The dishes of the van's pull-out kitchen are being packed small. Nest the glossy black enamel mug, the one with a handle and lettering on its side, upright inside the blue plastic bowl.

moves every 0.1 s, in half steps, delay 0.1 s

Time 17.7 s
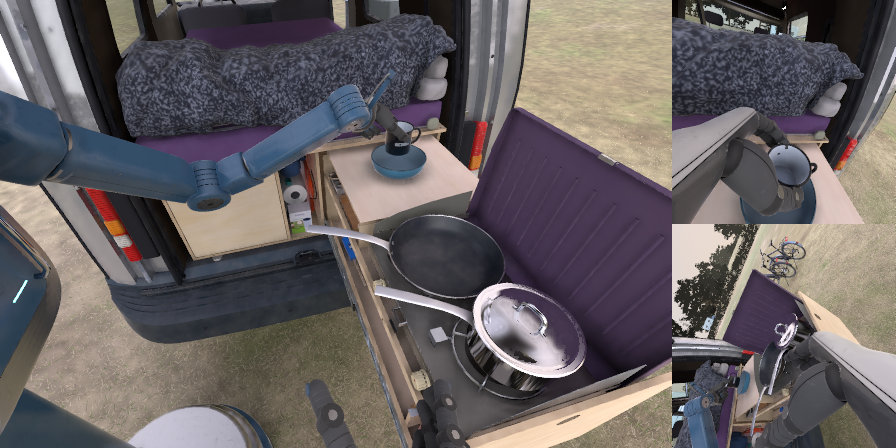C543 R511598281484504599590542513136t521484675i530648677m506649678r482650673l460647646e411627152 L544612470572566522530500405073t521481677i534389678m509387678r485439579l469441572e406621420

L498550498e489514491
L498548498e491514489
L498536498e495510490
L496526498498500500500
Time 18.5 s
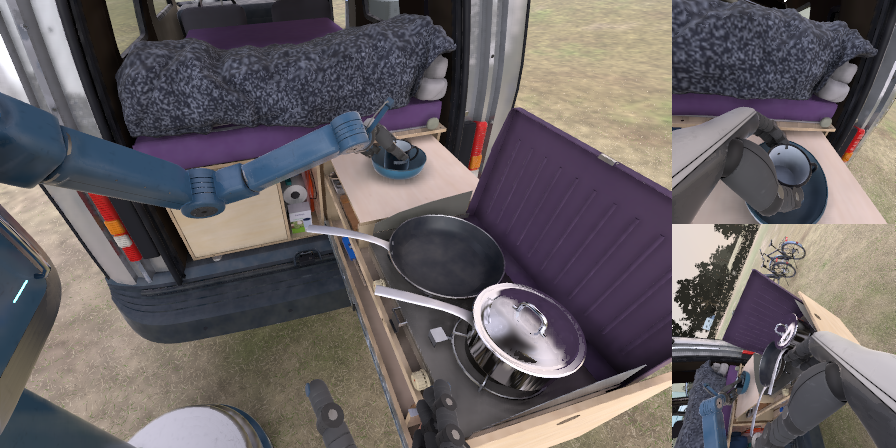C543 R511598281484504599590542513136t521484675i530648677m506649678r482650673l460647646e411627152 L544625469572566522530499405073t522481677i534389678m509387678r485439579l469441572e403624418

hold
Lt500488499i500505499m500506499
L498498500t499500500i500499500m500499500
Lt499500500
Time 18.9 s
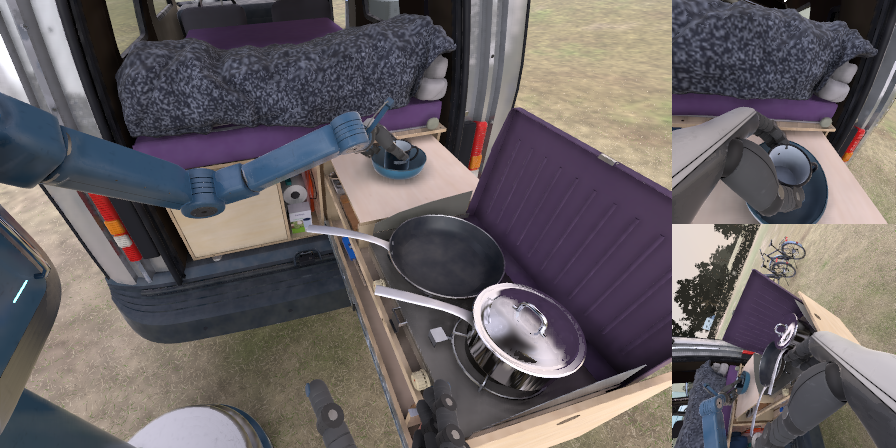C543 R511598281484504599590542513136t521485675i530648677m506649678r482650673l460647646e411627152 L544625469572566522530499405074t522483677i534388678m509387678r485439579l469441572e403624418

Lt499500500i500499500m500499500
Lt499500500i500499500m500499500
Li500499500m500499500
Lt500504500i500495500m500495500r500500501l500500501
Lt500508500i500491500m500492500r501504504l500501502
Lt500510500i500489500m500490500r500503509l501503507
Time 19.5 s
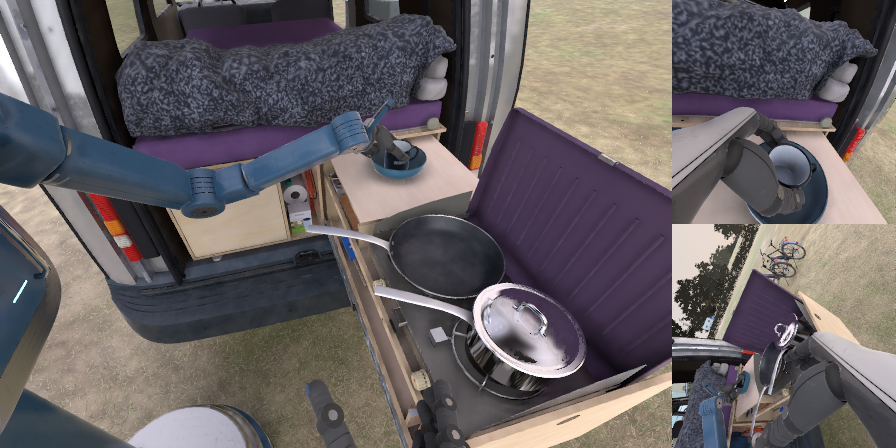C543 R511598281484504599590542513136t521484675i530648677m506649678r482650673l460647646e411627152 L544625469572566522530499405082t521486677i534384678m509383678r485440580l469441573e403624418

Li500491500m500492500r500502507l501502505
Ll501502507
Lt500501500r500500503l501501506
L494490497r500500503
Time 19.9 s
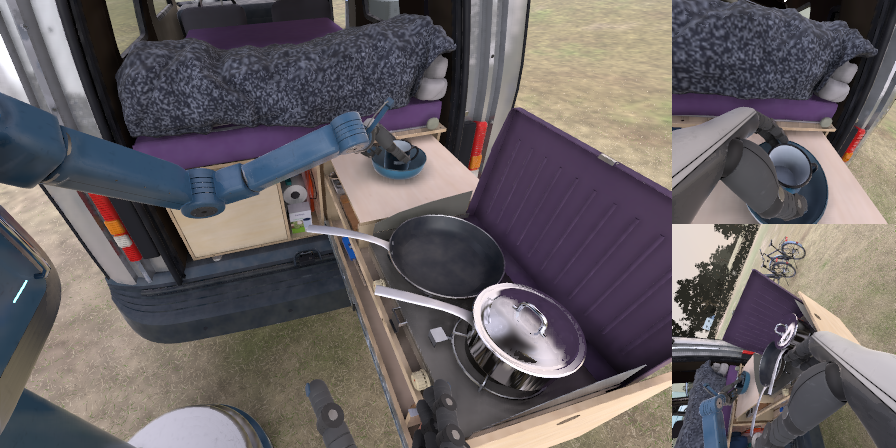C543 R511598281484504599590542513136t521484675i530648677m506649678r482650673l460647646e411627152 L544625469572566522530499405100t521494677i534374678m509374678r486443588l469443579e403624418

L485476495r500500503
L473462492r500500503l500500501
L461450488r500500503l500500501
L448444485e476496518
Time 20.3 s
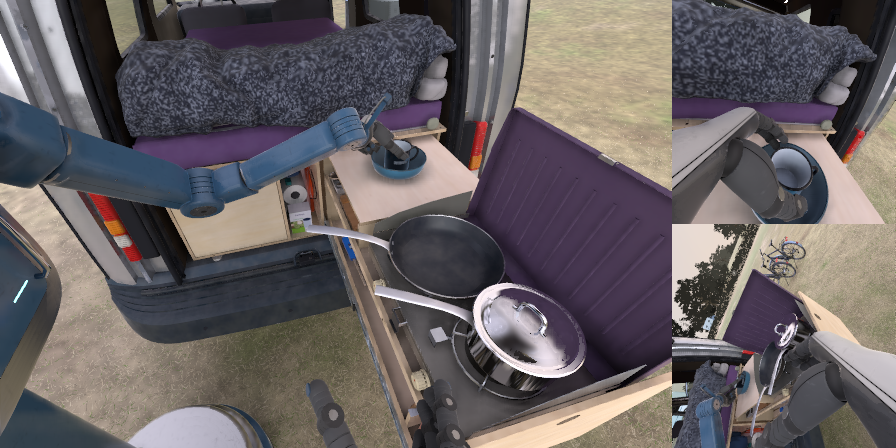C543 R511598281484504599590542513136t521484675i530648677m506649678r482650673l460647646e411627152 L540620468572566522530499405100t521495677i534373678m509373678r486443592l469444584e400624419

L436442482e470496521
L434444482e470498519
L440450482e473500515
L448456485e479498512
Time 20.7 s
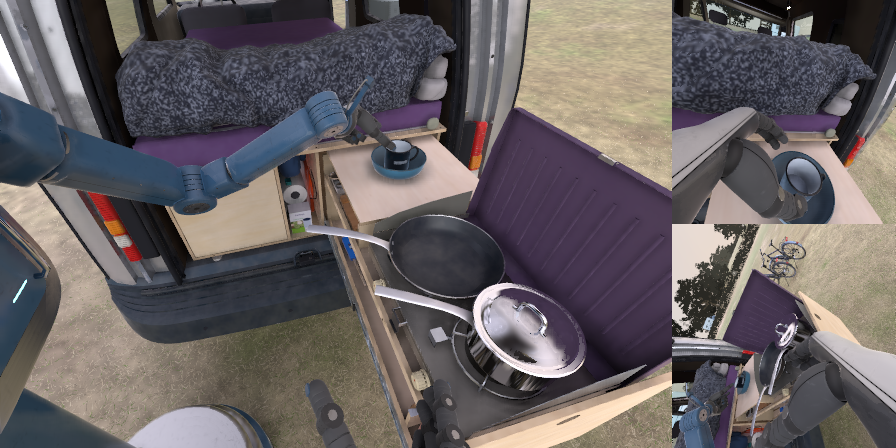C543 R511598281484504599590542513136t521484675i530648677m506649678r482650673l460647646e411627152 L528608464572565522530499405101t521495677i534373678m509373678r486443593l469444585e393624423

L454464486e483498510
L463470489e487498509
L471474493
L479482494
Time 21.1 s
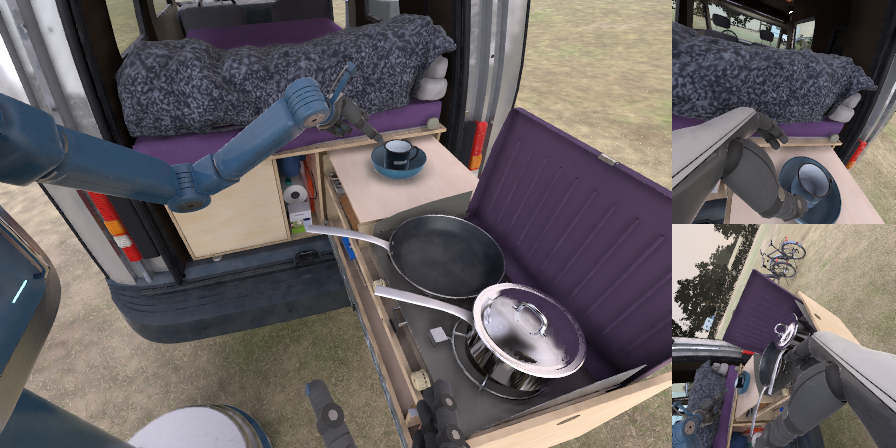C543 R511598281484504599590542513136t521485675i530648677m506649678r482650673l460647646e412627152 L520602462572565522530499405101t521495677i534373678m509373678r486443593l469444585e390624425

hold
hold
hold
hold
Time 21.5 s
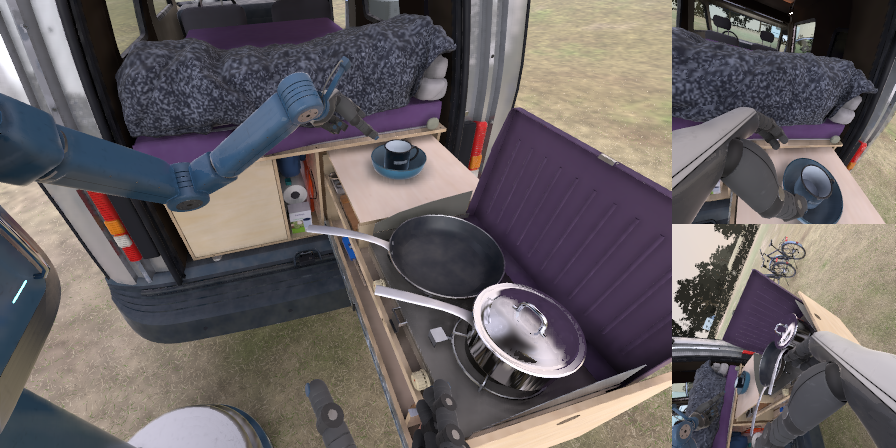C543 R511598281484504599590542513136t521485675i530648677m506649678r482650673l460647646e412627152 L517600461572566522530499405101t521495677i534373678m509373678r486443593l469444585e389624425

hold
hold
hold
hold
